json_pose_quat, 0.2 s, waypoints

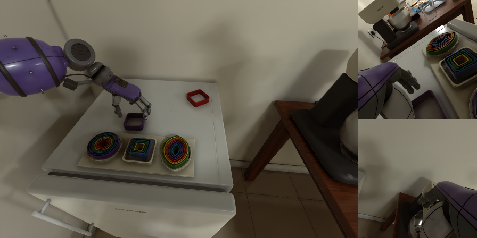R 469 -201 426, 0 0 -100, 100 0 0, 96, tips 15 -12 123, 21 106 124, 4 106 125, -13 107 122. L 447 343 48, -1 0 -100, -42 91 0, 74, tips 15 -2 124, 24 -91 125, 7 -91 125, -10 -40 66. Base. Head 26 45. Camera 178 36 401, 64 31 -70, 44 -90 0
{"right": {"position": [0.469, -0.201, 0.426], "rotation": [0.000, 0.707, 0.707, 0.001], "gripper": 0.096, "thumb": [0.015, -0.012, 0.123], "index": [0.021, 0.106, 0.124], "middle": [0.004, 0.106, 0.125], "ring": [-0.013, 0.107, 0.122]}, "left": {"position": [0.447, 0.343, 0.048], "rotation": [0.004, 0.214, -0.977, 0.001], "gripper": 0.074, "thumb": [0.015, -0.002, 0.124], "index": [0.024, -0.091, 0.125], "middle": [0.007, -0.091, 0.125], "ring": [-0.010, -0.040, 0.066]}, "base": [0.000, 0.000, 0.000], "head": [0.451, 0.781]}

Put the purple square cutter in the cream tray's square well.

{"right": {"position": [0.468, -0.201, 0.426]}, "left": {"position": [0.449, 0.344, 0.048], "rotation": [0.000, 0.216, -0.976, 0.000]}, "head": [0.453, 0.781]}
